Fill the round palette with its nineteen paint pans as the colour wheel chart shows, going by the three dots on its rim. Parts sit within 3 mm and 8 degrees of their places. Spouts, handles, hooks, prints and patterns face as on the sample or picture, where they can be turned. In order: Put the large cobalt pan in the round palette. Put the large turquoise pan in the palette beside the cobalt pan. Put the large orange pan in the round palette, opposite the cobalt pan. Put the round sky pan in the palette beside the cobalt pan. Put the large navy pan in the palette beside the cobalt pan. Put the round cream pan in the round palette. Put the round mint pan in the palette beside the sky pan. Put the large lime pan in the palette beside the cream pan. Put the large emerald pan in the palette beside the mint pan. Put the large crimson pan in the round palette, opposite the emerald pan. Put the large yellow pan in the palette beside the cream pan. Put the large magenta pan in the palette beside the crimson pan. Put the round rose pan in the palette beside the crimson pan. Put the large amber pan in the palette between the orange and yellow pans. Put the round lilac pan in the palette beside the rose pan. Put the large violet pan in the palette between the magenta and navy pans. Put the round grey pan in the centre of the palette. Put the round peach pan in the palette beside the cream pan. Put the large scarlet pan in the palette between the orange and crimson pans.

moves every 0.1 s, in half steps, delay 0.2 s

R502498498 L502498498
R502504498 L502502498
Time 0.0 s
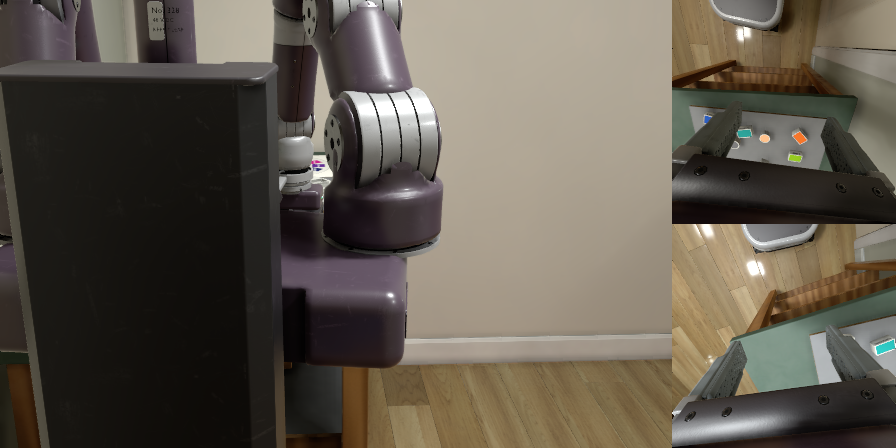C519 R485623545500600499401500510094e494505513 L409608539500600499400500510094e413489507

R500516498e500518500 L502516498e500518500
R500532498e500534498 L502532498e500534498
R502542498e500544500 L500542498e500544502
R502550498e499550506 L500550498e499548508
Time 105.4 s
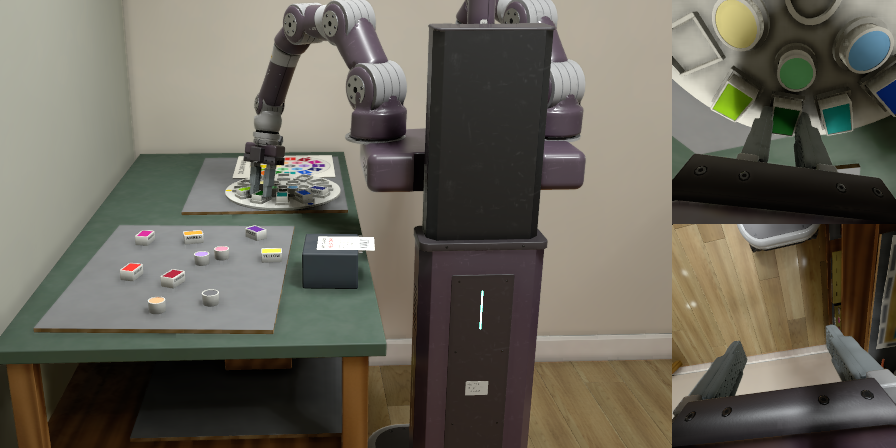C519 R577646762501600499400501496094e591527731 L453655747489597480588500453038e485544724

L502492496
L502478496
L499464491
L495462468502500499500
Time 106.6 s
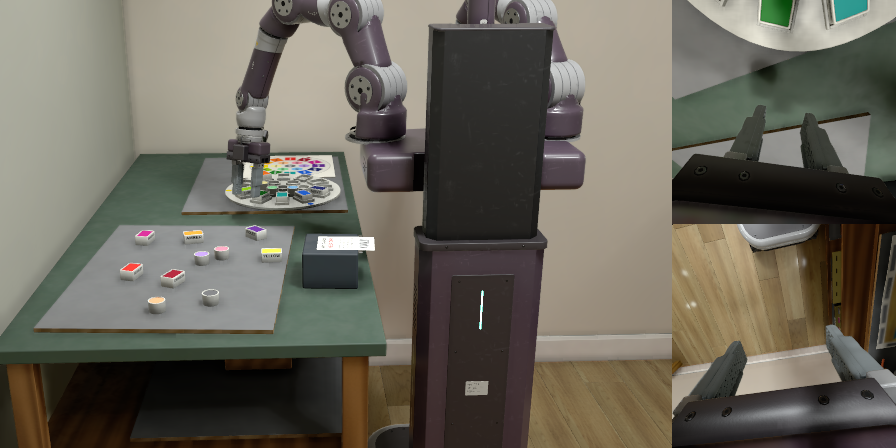C519 R577646762501600499400500496094e591528731 L447647718493599486589500454042e480530704

L476498393505498497500
L477498395
L477498395497500502500
L477498395
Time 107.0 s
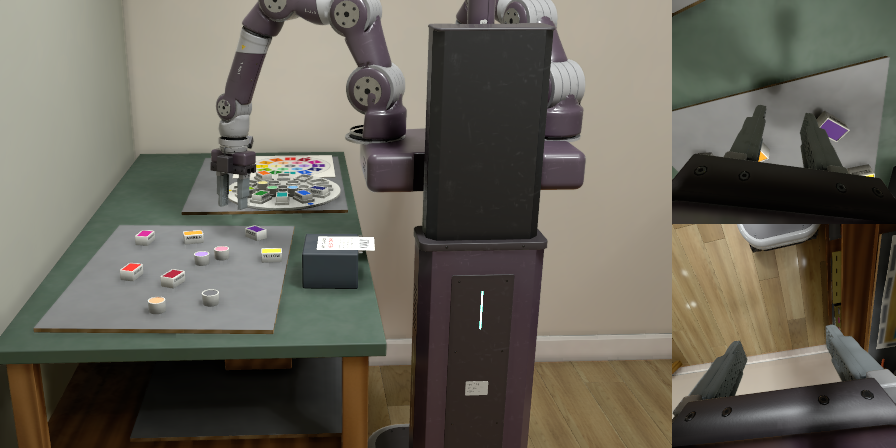C519 R577646762500600499400500496094e591528731 L441647696497600493589500455042e474527689

L476498393497498502500
L473498393498498501500
L474498394502498499500
L477498395
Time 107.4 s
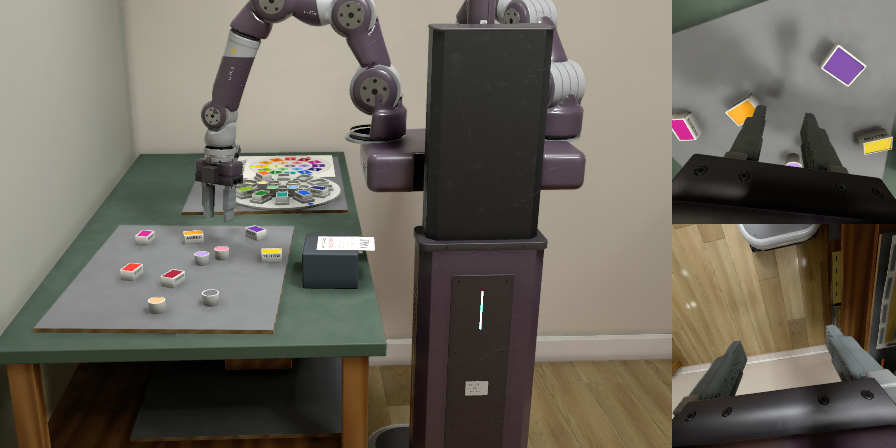C519 R577646762500600499400500496094e591528732 L436647673496600493590500456042e471527675

L477498395502500499500
L477498395503498498500
L475498396503498498500
L475498396
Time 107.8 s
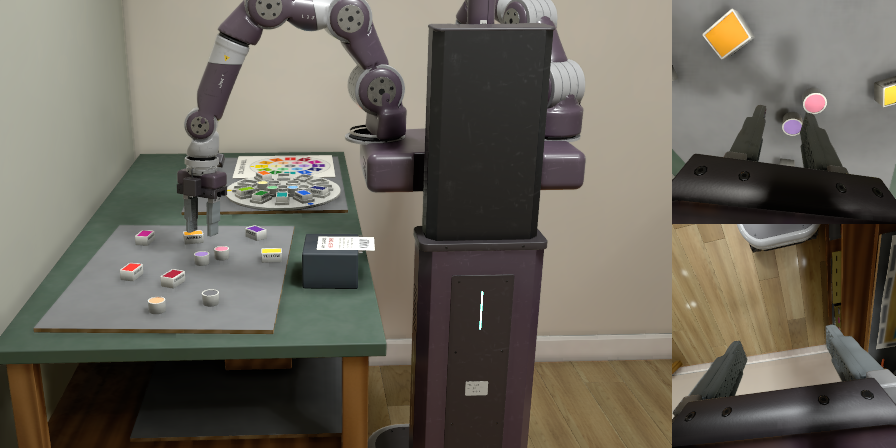C519 R577646762500600499400500496094e591528732 L430647650497600495590501457042e468529660

L476500398502500499500
L479504406503498498500
L482512420
L487520452500500500500
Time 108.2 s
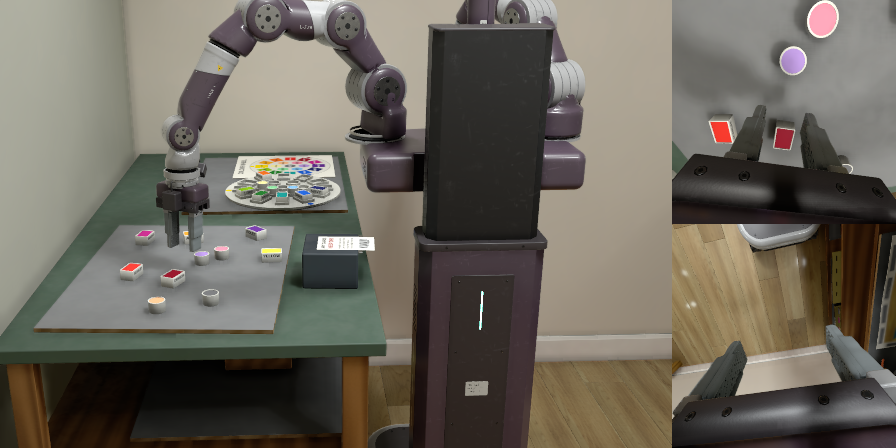C519 R577646761500600499400500496094e591528732 L425647627499600499590501457042e466535646

L493522481
L500514496
hold
hold
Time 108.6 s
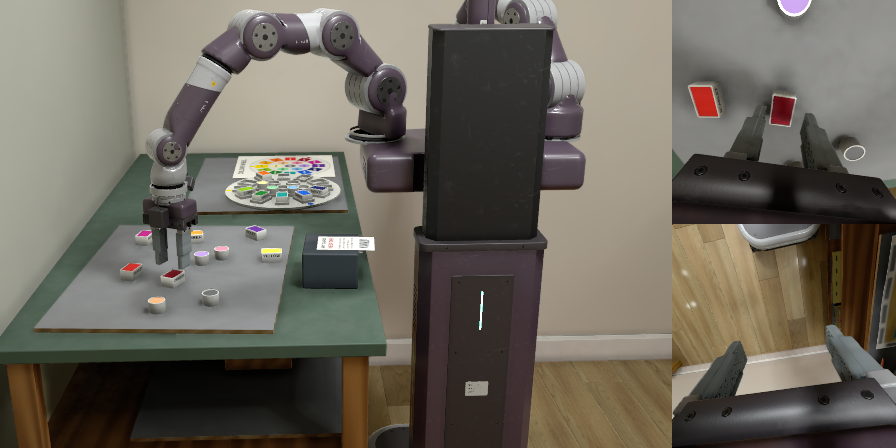C519 R577646761501600500400501496094e591528732 L422651616500600501591500458042e464542639

hold
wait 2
L501500502
hold
L501498502
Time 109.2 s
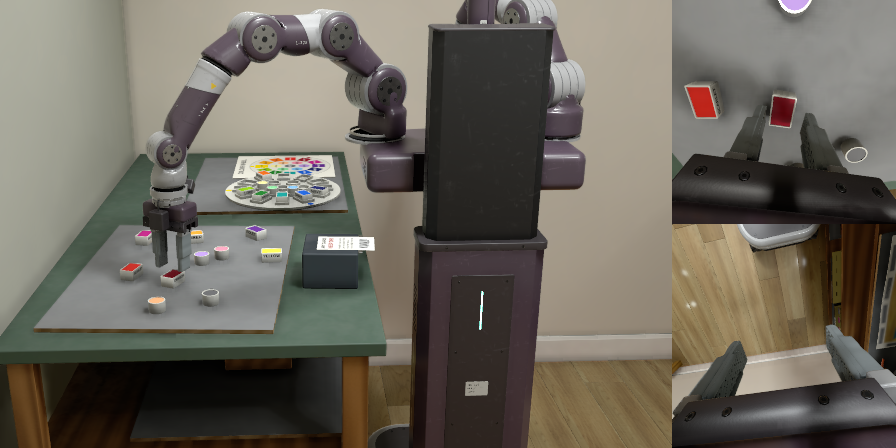C519 R577646761501600499400501496094e591528731 L422652616500600500591500458042e464542639

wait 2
L503500501
L501508502500496500500
L499516503500494500500
L499520503
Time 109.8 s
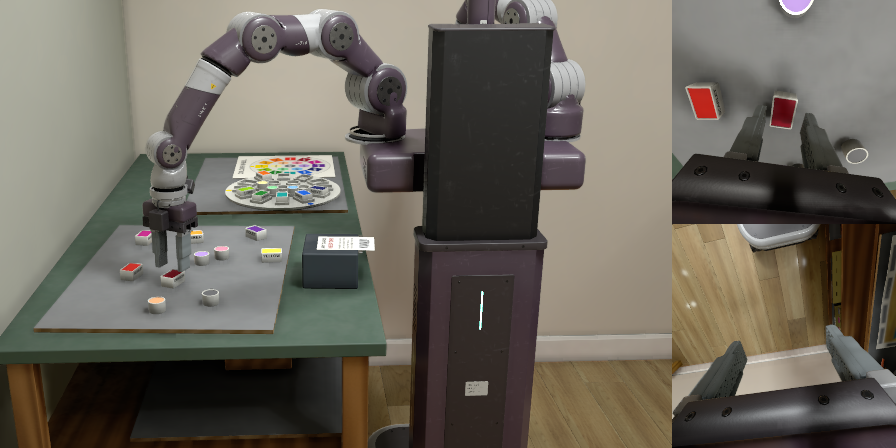C519 R577646761501600499400501496094e591528732 L422652616499600500591500458042e463543639

L501522502
L503516501500500500500
L502506499
L502500499
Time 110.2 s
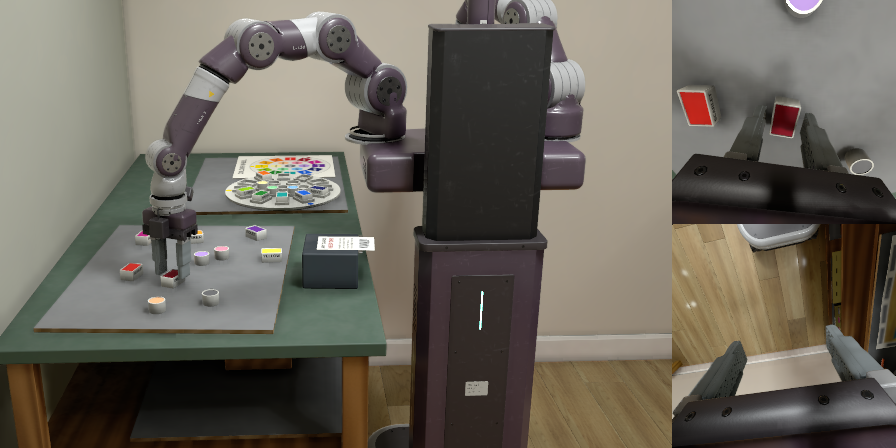C519 R577646761501600499400501496094e591528732 L422657617500600500592500460042e462546639

hold
L503498501500500500482
hold
hold
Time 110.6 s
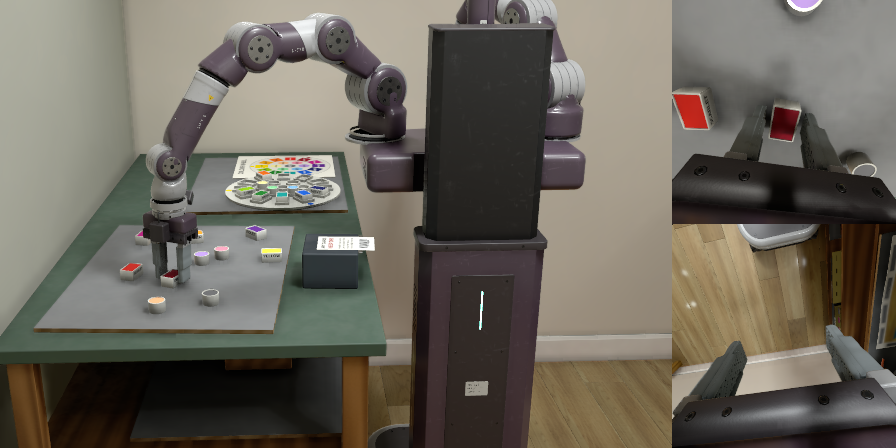C519 R577646761501600499400501496094e591528732 L422658617500600500592500460042e462547638

hold
L502496499500500500495
L502484499
L502470503
L508452521
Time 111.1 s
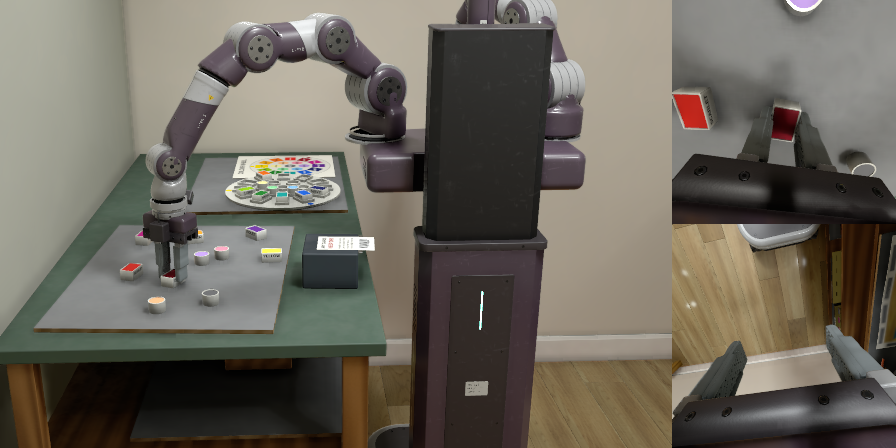C519 R577646761501600499400501496094e591528732 L422657617500600500592500460028e462547639

L517442544
L526460571
L530482594502502499500
L532494604
